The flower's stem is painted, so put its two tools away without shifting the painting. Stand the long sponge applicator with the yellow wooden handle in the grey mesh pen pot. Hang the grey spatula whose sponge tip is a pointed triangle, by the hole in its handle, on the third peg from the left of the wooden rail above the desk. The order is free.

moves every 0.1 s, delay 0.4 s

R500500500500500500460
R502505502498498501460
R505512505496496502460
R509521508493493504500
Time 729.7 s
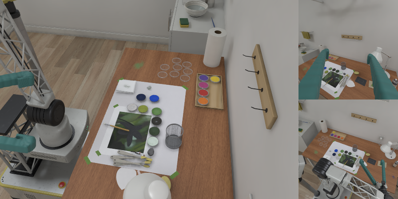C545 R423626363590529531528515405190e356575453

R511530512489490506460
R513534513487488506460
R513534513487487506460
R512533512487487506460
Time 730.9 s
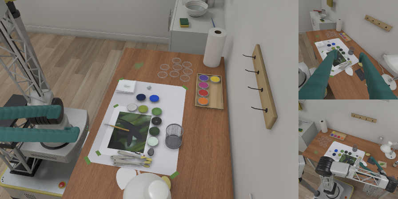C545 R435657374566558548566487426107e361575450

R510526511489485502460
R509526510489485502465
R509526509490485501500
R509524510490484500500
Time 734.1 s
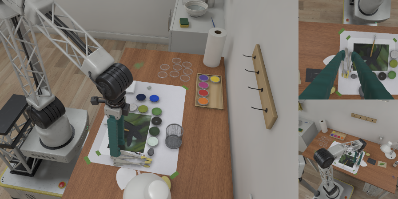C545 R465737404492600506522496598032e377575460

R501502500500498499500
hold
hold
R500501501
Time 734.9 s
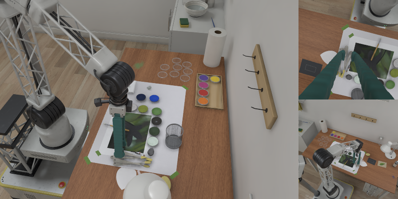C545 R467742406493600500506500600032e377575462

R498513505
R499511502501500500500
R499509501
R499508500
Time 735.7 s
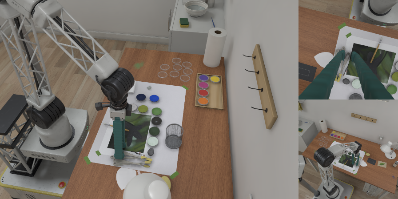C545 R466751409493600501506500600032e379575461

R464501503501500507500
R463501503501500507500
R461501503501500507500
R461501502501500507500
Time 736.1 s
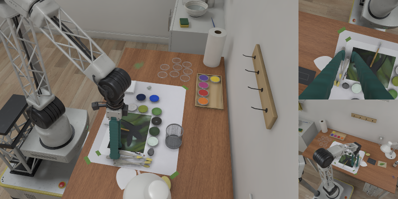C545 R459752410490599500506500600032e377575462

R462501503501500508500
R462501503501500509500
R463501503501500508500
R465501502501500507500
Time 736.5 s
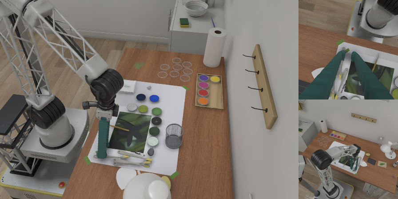C545 R444751411482598501506500600032e373575464

R469501502501500507500
R475501502501501506500
R482501501501500505500
R487501500500500504500
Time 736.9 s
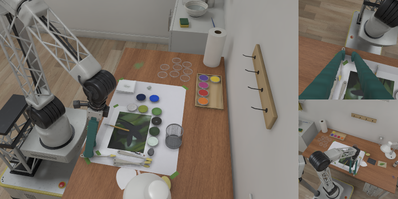C545 R430751411474597501505500600032e369574466

hold
R498501501
R500501501501500501500
hold
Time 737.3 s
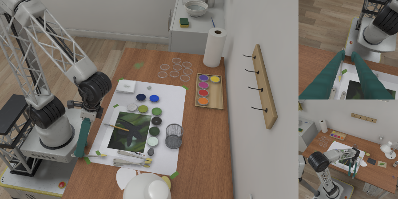C545 R418751412467595502505500600032e367574467

hold
R500496499
R497491497
R489492491
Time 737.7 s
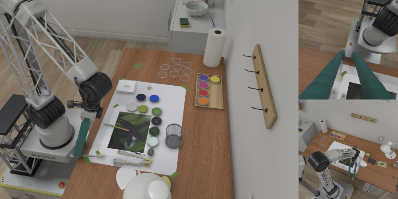C545 R417751412466594502506500600032e367574467

R482497485
R482503484
R486508489
R493512494
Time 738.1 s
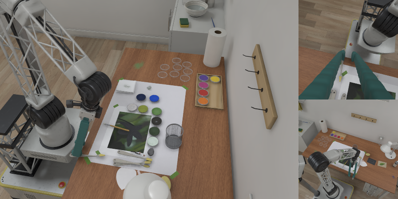C545 R416749411466594502506500600032e366574467

R498515498
R500514500
R500511500
R500506500
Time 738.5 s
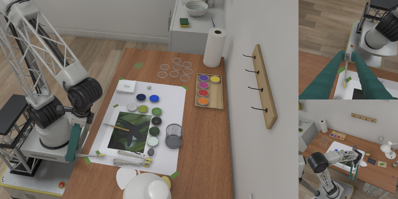C545 R409751406466594503506499600032e365574467

hold
hold
R500500500500500500481
hold
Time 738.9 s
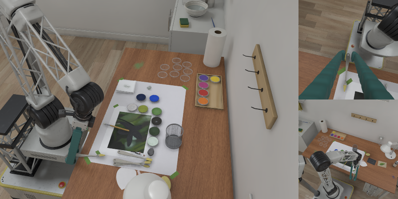C545 R409756405465594502506500600032e369574465

hold
hold
hold
hold
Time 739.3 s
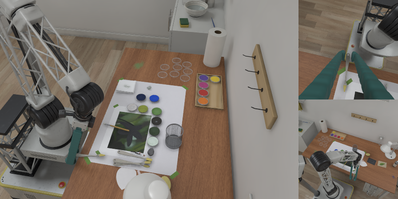C545 R409756405465594502506500600032e369574464

R500500500500500500492
hold
hold
hold
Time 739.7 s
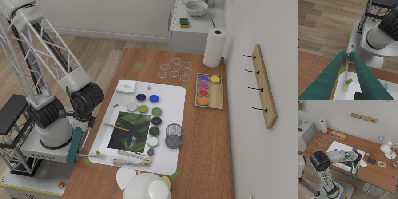C545 R409756405465594502506500600018e369574464

hold
R500500500500500500509
hold
hold
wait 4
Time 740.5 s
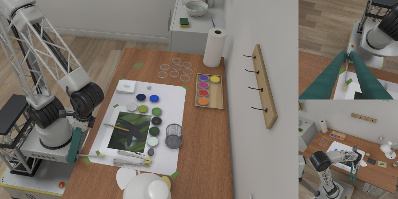C545 R409756405465594502506500600013e369574464

R504492499
R507484499
R510477499
R511475498
R509479498
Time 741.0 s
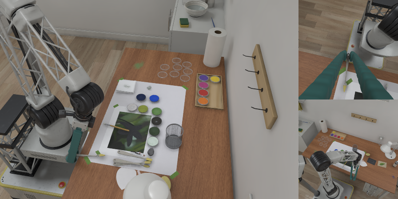C545 R409756405465594502506500600014e369574464

R506486498
R503493499500500500500
hold
hold
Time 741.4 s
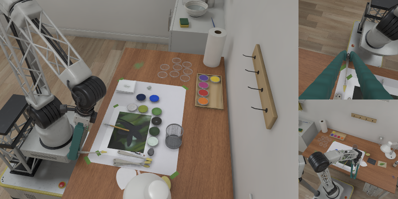C545 R413749405466594502505500600014e366574467

hold
R507496501502503498500
R516491503505507497500
R525485505508510495500
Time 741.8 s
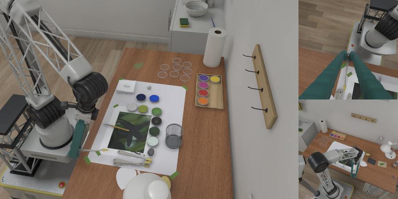C545 R415744404466594502506500600014e365574467

R532481506510513494500
R535479506511515494500
R536480506511515494500
R536480506512514494500
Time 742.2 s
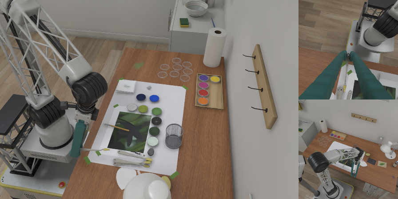C545 R418742405468595506510497599014e366574466

R536479506512515494500
R536479505512515495500
R535480506512515495500
R535480506512515495500
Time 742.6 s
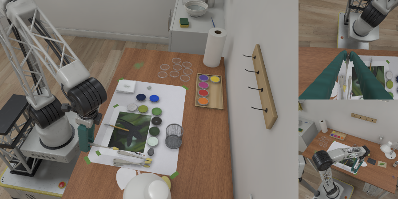C545 R432733408479594526529481594014e372575460

R535480505512515495500
R535480505513515495500
R535480504513515495500
R535480504513515495500
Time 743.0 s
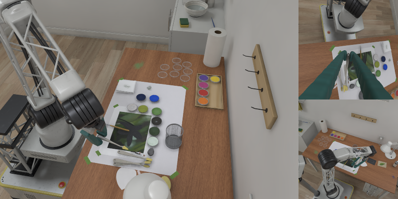C545 R447724410493590544546464581014e377576452

R535480503513515496500
R534480503513515496500
R534481503513515496500
R534480503513515496500
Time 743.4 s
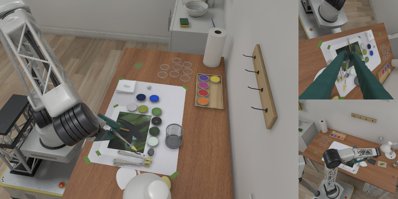C545 R462716413509580559559448562014e381577444

R534481502514515496500
R534481501514515496500
R534481500514515497500
R534480500513515497500
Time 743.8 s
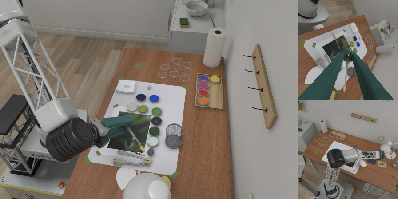C545 R477707414526568568567436538014e384579437

R534481500513515497500
R533482499513515497500
R533482498514514497500
R533482498514514497500
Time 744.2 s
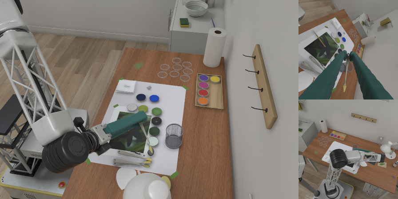C545 R492699415544553573570429510014e385580432

R534482498514514497500
R533482498514514497500
R533482497514514497500
R533482496514514497500
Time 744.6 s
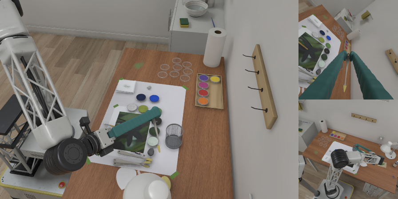C545 R506691414560537571567428482014e386581430

R533482496514514498500
R532482496514514498500
R532482496514514497500
R533483496514514497500
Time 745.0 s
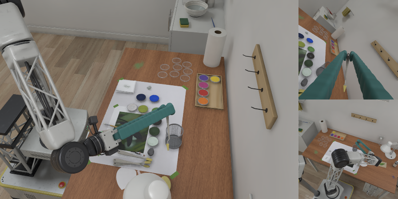C545 R519684413572523565560431459014e388581430

R533483495514514497500
R533483495514513497500
R532484494515513497500
R532484494515513497500
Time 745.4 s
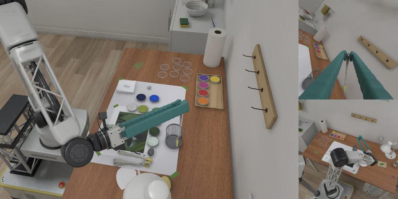C545 R535676411585507552546443432014e389581432

R532483494515514497500
R532483494514514497500
R532483494514513497500
R532484494515513497500
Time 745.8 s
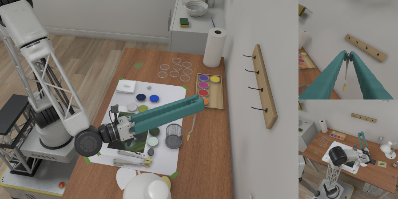C545 R547669409593496538532455416014e392580436

R532484494514513497500
R528485495512512497500
R524487496511510497500
R518490497508507498500
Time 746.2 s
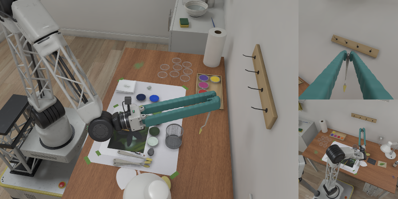C545 R562662405598485515511477403014e395580443

R512493499505505499500
R505496500
R502499501
hold
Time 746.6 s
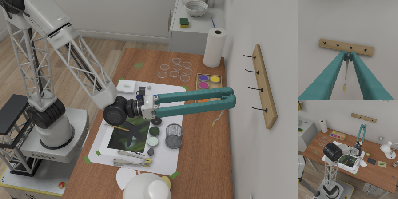C545 R574656403598480496495495400014e398579449

hold
R502494499
R504487499
R505484499
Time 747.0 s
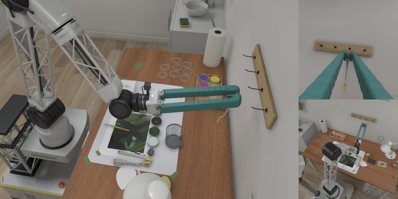C545 R578654402597480490490500401014e399579452

R505483498
R505483498
R505483498500499499500
R505485499
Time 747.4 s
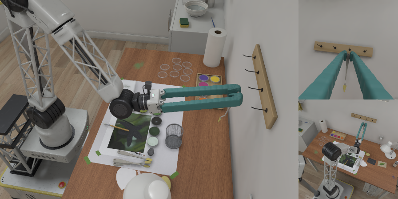C545 R579652402597479491490500400014e398579452

R504489499
R502493500
hold
hold
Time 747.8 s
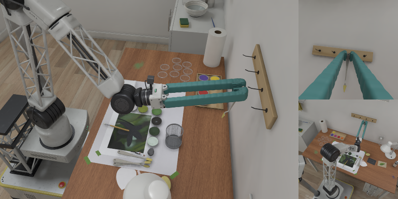C545 R581644401597479491491500400014e395578454

hold
hold
hold
R502500499
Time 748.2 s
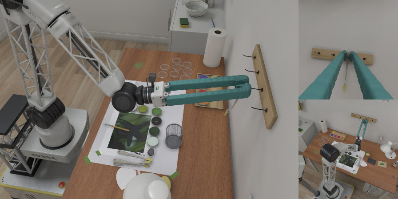C545 R582641401597479492491500400014e394578454

R504502499
R505503499
R505503499
R505502499500499500500
R505503499
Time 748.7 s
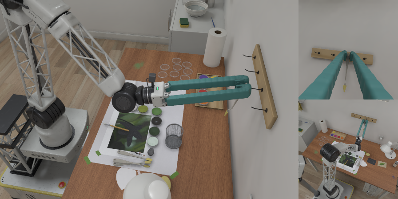C545 R582641401597479491491500400014e394578454

R506504499
R507504499
R508502499500499500500
R507501499
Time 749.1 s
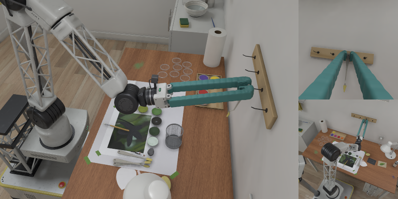C545 R584643401597479492491500400014e397579453

R505500499
hold
R500500500
hold
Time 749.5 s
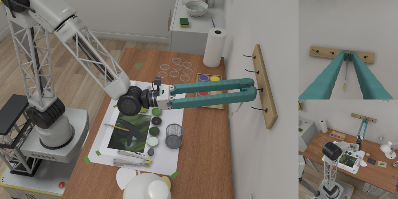C545 R587644400597479493493500400014e400580451

hold
hold
R500500500500500500527
hold
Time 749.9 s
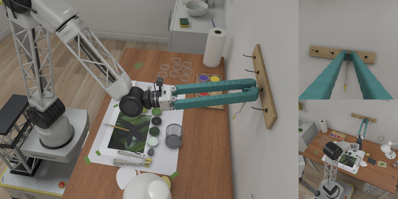C545 R589644400598479493493500400013e401580450

hold
hold
hold
hold
hold
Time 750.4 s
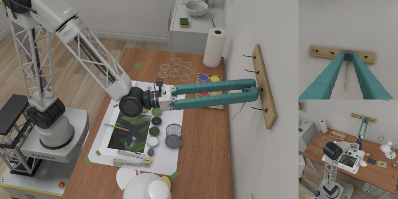C545 R589644400598479493493500400013e401580450

hold
hold
hold
hold
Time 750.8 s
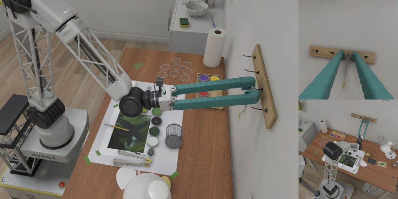C545 R589644400598479493493500400037e401580450

hold
R498500500
R492501501
R484503501
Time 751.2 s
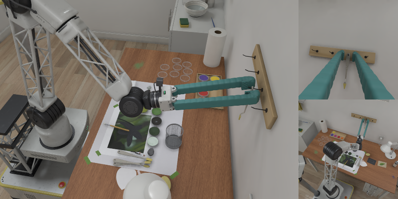C545 R589644400598479493493500400040e401580450

R474505502
R468507503
R469506503
R474506502
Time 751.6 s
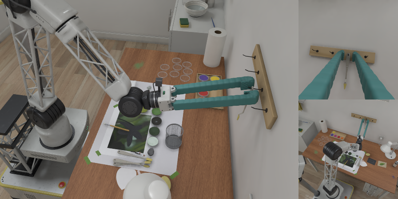C545 R587645400598479493493500400040e400580451

R480504502
R488503501
R494502500
hold
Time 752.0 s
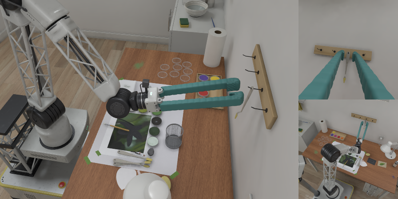C545 R577647401598479493493500400040e393578453

R500499500
hold
hold
hold
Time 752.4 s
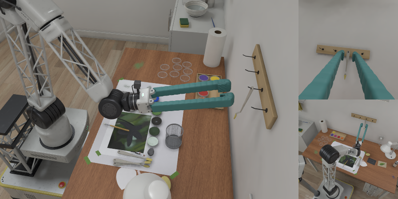C545 R569649401598479493493500400040e390577454

R500500500
R500503500e500503500
R500510500e500510500
R500517500e500518500
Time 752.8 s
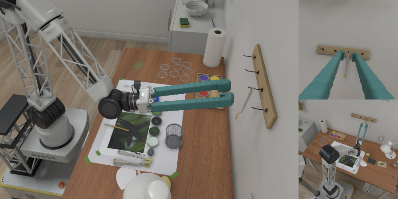C545 R569648401598479493493500400040e390577454

R500523500e502522499
R500526500e504523498
R500526500e503522498
R500522500e501522499
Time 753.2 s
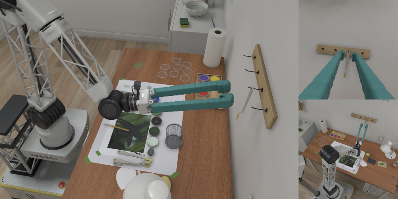C545 R569650401598479493493500400040e390579454

R500521500e500521500
R500521500e499521500
R500522500e500521500
R500521500e500521500
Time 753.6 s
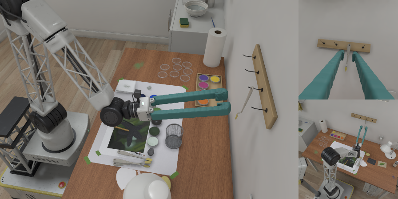C545 R569660401598479493493500400040e391588453

R500521500e500521500
R500517500e497520502
R500510500e494516504
hold
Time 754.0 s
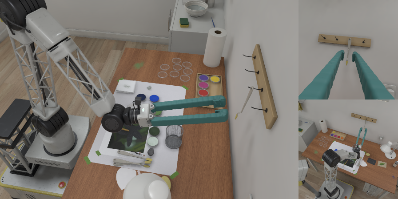C545 R569670401598479493493500400040e391598453

hold
hold
hold
hold
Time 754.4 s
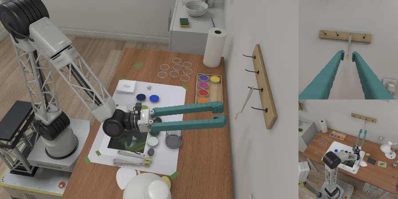C545 R569677401598479493493500400040e390606453

R502501511500497501500
R504503525499494502500
R505504539499491503500
R505507550499488504500
